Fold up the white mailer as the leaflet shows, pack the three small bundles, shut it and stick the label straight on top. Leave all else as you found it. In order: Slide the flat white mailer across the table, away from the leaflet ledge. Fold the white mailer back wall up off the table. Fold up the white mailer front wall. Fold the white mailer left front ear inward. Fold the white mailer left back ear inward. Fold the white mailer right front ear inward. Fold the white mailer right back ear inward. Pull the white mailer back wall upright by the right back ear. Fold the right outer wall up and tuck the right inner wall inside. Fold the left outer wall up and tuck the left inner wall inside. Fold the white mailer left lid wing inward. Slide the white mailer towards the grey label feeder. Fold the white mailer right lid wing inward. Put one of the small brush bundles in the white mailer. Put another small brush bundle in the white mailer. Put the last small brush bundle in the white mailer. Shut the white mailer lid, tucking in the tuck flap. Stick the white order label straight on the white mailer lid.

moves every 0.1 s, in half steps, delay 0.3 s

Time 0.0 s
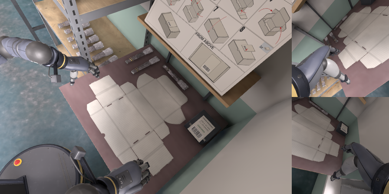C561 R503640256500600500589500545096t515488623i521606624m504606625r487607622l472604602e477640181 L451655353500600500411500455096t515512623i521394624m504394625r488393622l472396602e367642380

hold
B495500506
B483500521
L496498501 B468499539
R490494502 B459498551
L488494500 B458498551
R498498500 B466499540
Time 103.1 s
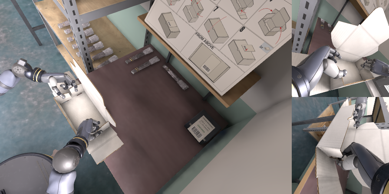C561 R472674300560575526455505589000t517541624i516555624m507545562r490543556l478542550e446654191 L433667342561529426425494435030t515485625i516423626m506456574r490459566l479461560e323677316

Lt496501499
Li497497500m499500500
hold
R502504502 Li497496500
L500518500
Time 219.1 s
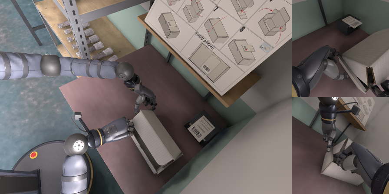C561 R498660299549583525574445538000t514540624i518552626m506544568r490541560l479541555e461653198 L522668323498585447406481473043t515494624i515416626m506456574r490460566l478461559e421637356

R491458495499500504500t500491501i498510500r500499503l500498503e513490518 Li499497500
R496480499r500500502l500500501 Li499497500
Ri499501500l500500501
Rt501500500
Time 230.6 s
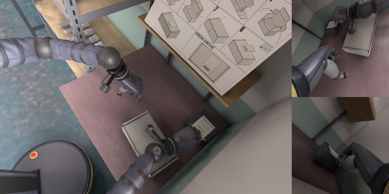C561 R576665296572567516556429543000t516539623i517556625m506544570r490540562l479540555e475638218 L503652331487599499403488521041t515492624i515415625m506456574r490460566l478461559e417627369

R495476497502500498500m500500497r500501498l500501498
R493472497502500498500
R491462495503500495500t500506498i501491497m500500497r500501498l500501498
R493456493505500493500t500502500i500496499m500501498r500501498
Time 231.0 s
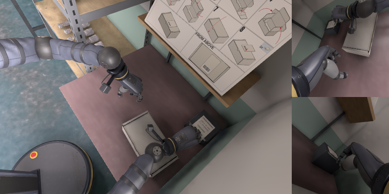C561 R576663296573566516556428542000t516541623i517554625m506544567r490540559l479540553e475638217 L503652331487599499403488521041t515492624i515415625m506456574r490460566l478461559e417627369

R493450493507500493500t500501500i500497499r499502499l500501500e506496475
R491448493507500493500m500500501l500500501
R491458493505500493500r500501501
R493474495503500495500
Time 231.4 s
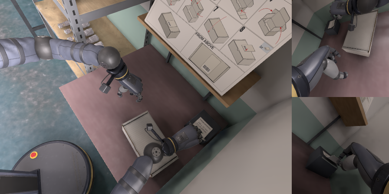C561 R575656295575564518553426540000t515541623i517552625m506544564r490541557l478541551e475639213 L503652331487599499403488521041t515492624i515415625m506456574r490460566l478461559e417626369

R498488498
hold
hold
hold
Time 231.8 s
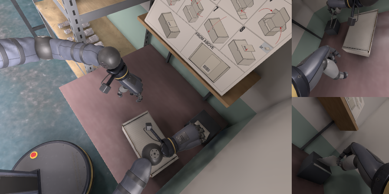C561 R573647293578559520550422537000t515540623i517552625m506544564r490543557l478541552e476638209 L503652331487599499403488521041t515492624i515415625m506456574r490460566l478461559e417626369

R467484493505506491500
R431470489510512484500
R415470485512512484500t501504499i501496499e461544472
R415476485512510486500t501506498i501494498e461540474
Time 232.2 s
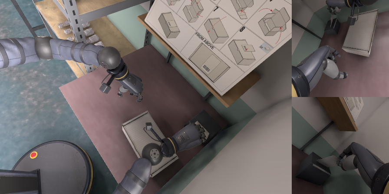C561 R573646293578559520550422537000t515540623i517552625m506544565r490543557l478541552e476638209 L503652331487599499403488521041t515492624i515415625m506456574r490460566l478461559e417626369

R413488487508508489500t501507498i501493497m500500499r499500499e460538476
R411498488507506493500t501508497i501491496l500501499
R411504488505504495500t502509497i502490496
R413508487505504495500t502511496i502489496m500501499r500501499 L501500494
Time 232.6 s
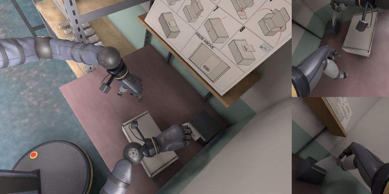C561 R555640290586548518543413526000t515541623i517552625m506544565r490543557l478541552e466649202 L503652331487599499403488521041t515492624i515415625m506456574r490460566l478461559e417627369

R425516484503502495500e459526474 L508500476500502500500
R438524477e467518469 L518500459
R450528476502500498500e469514468 L524500446500504500500
R458530476i502489495 L525500441
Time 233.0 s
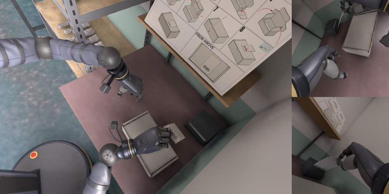C561 R538640288588544517540411522000t516541623i517552625m506545564r489543556l478542551e458655199 L503652330487599499403488521041t515492624i515415625m506456574r490460566l478461559e417627369

R464534477500500502500t501509497i501491496 L522500448500502500500
R469536481499500504500t501505498i500495498 L516500461500502500500
R475538486497500505500t501503499i500497499m500499500 L509500478
R482536489495500505500m500499501r500499501l501499501 L505500491
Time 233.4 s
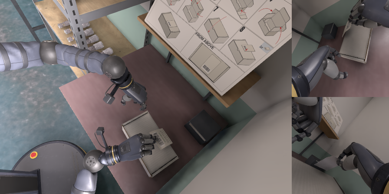C561 R526647282589543518539410521000t516541623i517552625m506545563r490543556l478542551e449659190 L508652318487599499404487523041t515492624i515415625m506456574r490460566l478461559e426627361

R489530494495500507500 L506502489
R491522497495500507500m500500501r500499501 L513504480
R495516497497500507500 L518506473
R497512496497500507500 L518508471
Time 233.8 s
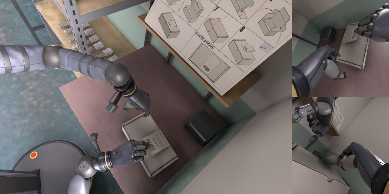C561 R521655279587546517542412523000t515541623i517552625m506545564r490543557l478542552e445660187 L510652314487599499404487524041t515492624i515415625m506456574r490460566l478461559e428627358

R500510498497500507500 L517508469
R498510498497500505500 L516508473
L509504482
R500502500
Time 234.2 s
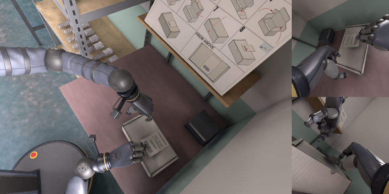C561 R520659278585551515547415525000t515541623i517552625m506545564r490542557l478541552e445661187 L514654308487599499404487524041t515492624i515415625m506456574r490460566l478461559e432627353

hold
hold
L516508473
L532518444e530494459
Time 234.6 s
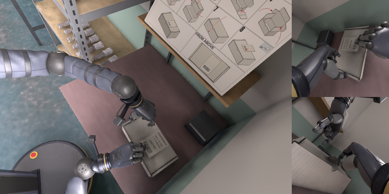C561 R519660278584553515548416526000t516541623i517552625m506545564r490542557l478541552e444661187 L515655305487599500404487524041t515492624i515415625m506456574r490460566l478461559e433627352

L538522433
L535520440
L524522458
L512522476
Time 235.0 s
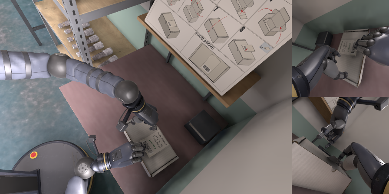C561 R519660279584553515548416526000t515541623i517552625m506545564r490542557l478541552e444661187 L519657299487599499404487524041t515492624i515415625m506456574r490460566l478461559e437626347

L505522491
L501520496
hold
Rt501503499m500500501 Li501496501
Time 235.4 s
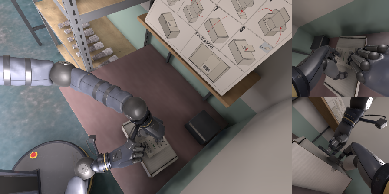C561 R519660278584553515548416526000t516541623i517552625m506545564r490542557l478541552e444661187 L524661289487599500404487524041t515492624i515415625m506456574r490460566l478461559e441626338

Rt500501500i500499500m500500501 L498516500
Rt500499500i500501500m500500499 Li502494501
Rt500498500i500502500m500500499
Rt500497500i500504500 Li502493500
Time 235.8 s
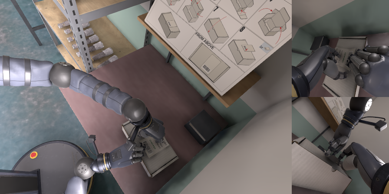C561 R519660278584552515548416526000t516540623i517552625m506545565r490542557l478541552e445661187 L525662289489599499403489524040t515492624i514418625m506456574r490460566l478461559e441627338

Rt500496500i499505500 Li502492500
Rt500492500i499508500m500501503r500499504l500499503
Rt500492500i499507501m500499507 Li501491500
Rt499493500m500499505 Li501490500
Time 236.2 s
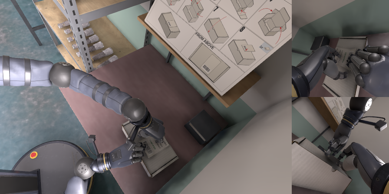C561 R519660278584552515548416526000t515537624i517554625m506545564r490542557l478541552e445661187 L525662289489599499403490524040t515492624i515418625m506456574r490460566l478461559e441627338

Rm500500502r500500502l500500502
R498500498i499501500m500500502r500500502 L498516498i501489500
R486496488r500500502e498498486
R474488476t499498500i499503500m500500502r500500502l501500502e494496473 Li501488500
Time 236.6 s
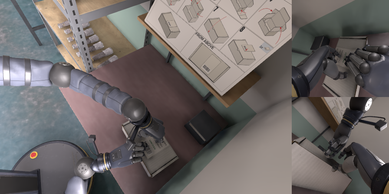C561 R519660279584552515548416526010t516528624i516562626m506544570r490541561l478540555e445661187 L525662289489599499403490524040t515492624i515418625m506456574r490460566l478461559e441627338

R485482456t499499499m500500502r500500502e495488454 L507516507
R504478437498498502500t497498499i500504500m500500502r500500502 L517516518i499487499
R524476423496496503500t496497499i500505500l500500501 L524516523
R534478422496496501500t495498499m500500501r500499501 L524518523i497493499
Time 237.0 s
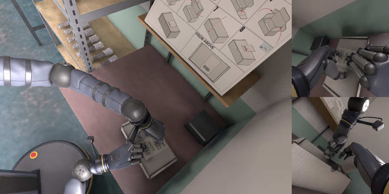C561 R517659276584552515548416526014t517525625i515564626m506544572r490541563l478540557e444660184 L525662288489599498404490525040t515492624i518417626m506456574r490460566l478461559e441627338

R531486438496498501500t496498499r500499501l500499501 L521508515i497503500
R518490463t498501500 L514500510i498508501
R506494485t501502501 L505498505t499498500i500509501
R501498496
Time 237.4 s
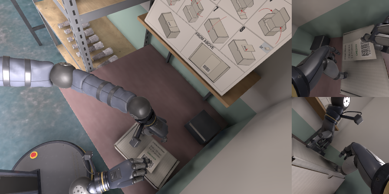C561 R521654262583553516548417529020t515522624i515569626m507544574r490541565l478540558e445654169 L529664292487599499404488525048t516493624i517405625m506456574r490460566l478461559e443625336

Rt501502500 Li500503500
Rt501501500
R500500500500500502500 L496498501
R501498506500502514500e517494505 L477486506490502502500
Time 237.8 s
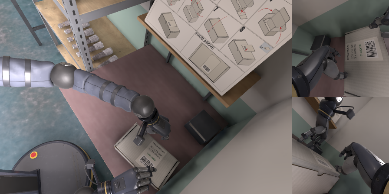C561 R523653257583553516548417530019t514523624i515570626m507544574r490540566l478539559e445651165 L531663293487599499404487524042t515492624i515414626m506456574r490460566l478461559e444624336

R504494514498504529500 L457474511481502505500
R505496517497502535500 L448472514477502508500
R505496517499502535500 L445476513475502508500
R504502514499504535500 L445486511477502506500
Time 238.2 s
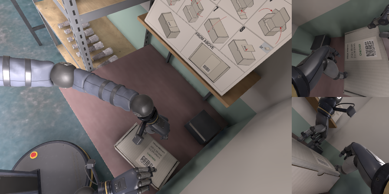C561 R523653257579559515554421529018t515524624i515570626m507544574r490540566l478539559e449650166 L528661293486599495404488526041t515492624i515415626m506456574r490460566l478461559e441626340

R504506514499504535500 L447498510477504506500
R506508515499504535500 L445504513475504508500
R507508517499502535500 L448506514475502508500
R504512514499502533500 L451508512479502507500
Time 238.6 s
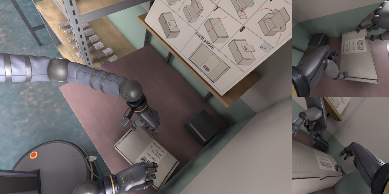C561 R524653260561578513573438528018t515524624i515570626m507544574r490540566l478539559e455649172 L516657295482596478405489529041t515492624i515415626m506456574r490460566l478461559e432632349

R504516512498502529500 L457512509481502507500
R503522506499502516500e512496512 L472516504488502504500
R500526502 L490520502
R500528498 L500522500
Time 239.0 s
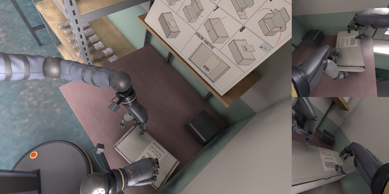C561 R524656263543590511586456527018t515524624i515570626m507544574r490540566l478539559e460648177 L506658297477590464406489532041t515492624i515415626m506456574r490460566l478461559e424637353

R500528500 L502522498
R500518500 L500516500500500502500
R504516501500500502500 Li500499500
R516514510t501495501 Li500499500
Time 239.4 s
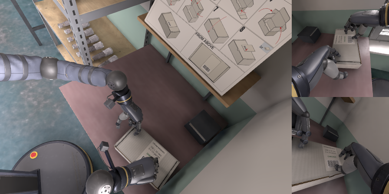C561 R524661264536593510589463526017t515524624i515570626m507544574r490540566l478539559e460649179 L502662298476588459406490534041t515492624i515415626m506456574r490460566l478461559e420640354

R523514521t501494502
R526514526
R527516528t503494502
R528516526
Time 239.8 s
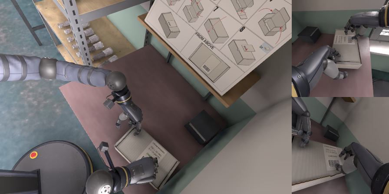C561 R524662265536593511589463526015t514527623i515570626m507544574r490540566l478539559e460649179 L502662298477588459406491534041t515492624i515415625m506456574r490460566l478461559e420640354

R528518526t505494501
R528518526t506495501
R529522530t510500501
R531524532t513505501
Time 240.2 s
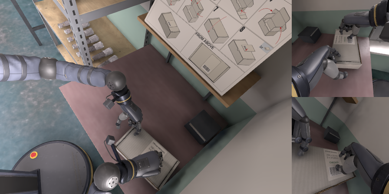C561 R530661271535593511589463526020t510522624i515570626m507544574r490540566l478539559e464648187 L502662298477588459406491533041t515492624i515414625m506456574r490460566l478461559e420640354

R529520530t512502501
R525518528
R522518527t510499501e508496523
R517518520t510498500
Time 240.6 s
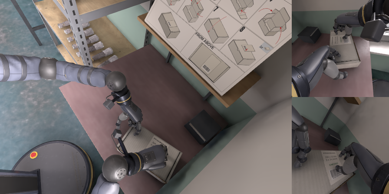C561 R535661276535593510589464527018t512524624i515570626m507544574r490540566l478539559e467648193 L502662298477588459406491533041t515492624i515415625m506456574r490460566l478461559e420640354

hold
hold
Rt503494501 Li499499500
R502512502 L500510500
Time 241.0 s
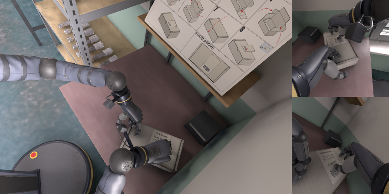C561 R538661280535593511589463527015t518527624i515570626m507544574r490540566l478539559e468646196 L502662298477588459406491533041t515492624i515415625m506456574r490460566l478461559e420640354

R500500502t501492502 L500496500
R498490502t500492502 L495478507
R504490515t499492502 L476460528e489482532
R509496529t498495501 L453450548i500501500
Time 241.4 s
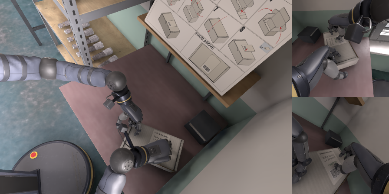C561 R538661280535593511589463526015t519527624i515570626m507544574r490540566l478539559e468646196 L502662298477588459406491534041t515492624i515414625m506456574r490460566l478461559e420640354

R506510525t497500500 L441454562
R502524514t497502499 L441462564
R502526502t498503499 L448470557
R504522497 L461478547
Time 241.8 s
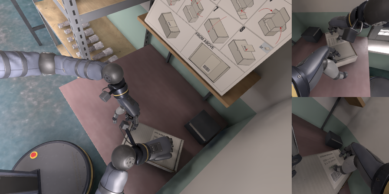C561 R539660284535593511589463526023t518519626i515570626m507544574r490540566l478539559e469646201 L495653305475588459406489534041t515492624i515414625m506456574r490460566l478461559e414637363

R506506501t499499500 L475488532
R509492507 L485492521
R517490534t499498500
R523494557t500499500 L498498502
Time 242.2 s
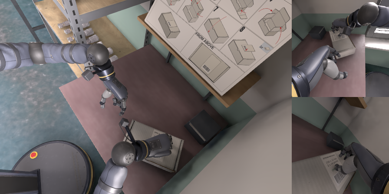C561 R539661285535593511589463526017t515525624i515570626m507544574r490540566l478539559e469646201 L485647315476588459406489533041t515492624i515414625m506456574r490460566l478461559e406635370

R515510544
R505524517t501501500
R500522500e497502496
hold
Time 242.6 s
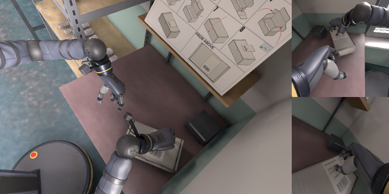C561 R543660293535593511589463526019t514523624i515570626m507544574r490540566l478539559e471644210 L483646318475588459407489534041t515492624i515414625m506456574r490460566l478461559e404634372

Rt502496502 L504504501
Rt502496502
Rt502495502
Rt503494502
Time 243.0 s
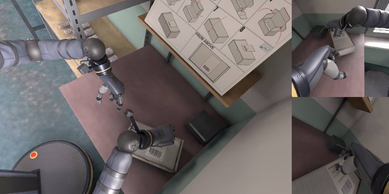C561 R543661294536593511589463526015t514527623i515570626m507544574r490540566l478539559e471644210 L482646318475588459407489534041t515492624i515414625m506456574r490460566l478461559e404634372

L506504501
Rt503493501 L507504503
L507504503
Rt504492501
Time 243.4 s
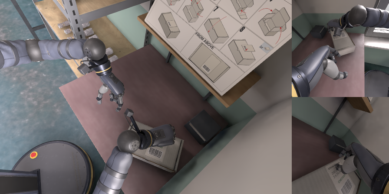C561 R543661294536593511589463526015t514527624i515570626m507544574r490540566l478539559e471644210 L482646318475588459407489534041t515492624i515414625m506456574r490460566l478461559e404634371

hold
Rt504492502
R502506500t504491502
R500474498
R491442491t504485501i500505500
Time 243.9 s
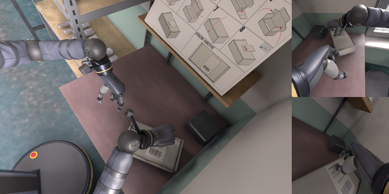C561 R543661294536593511589463526016t514526624i515570626m507544574r490540566l478539559e471644210 L483647318475588459407489534041t515492624i515414625m506456574r490460566l478461559e404634371

R474420478t499495499
R459416468t497500499i500505500
R454420465t497498499i500508499e514486475
R459432468
